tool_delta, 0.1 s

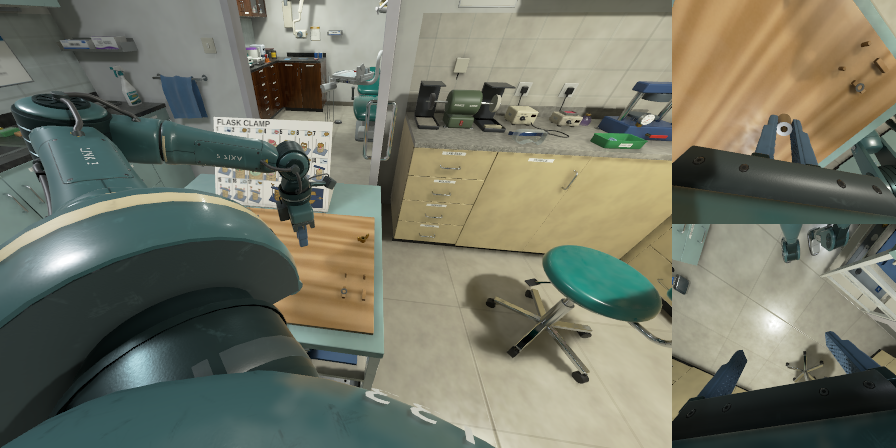R 429 190 -47, 0 100 0, -64 0 77, 110. L -85 412 430, 1 100 0, 33 0 -94, 19. Base. Head 50 40. Camera 515, 0 65 76, 100 0 0

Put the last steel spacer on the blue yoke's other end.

R500500500 L475476493500499502495
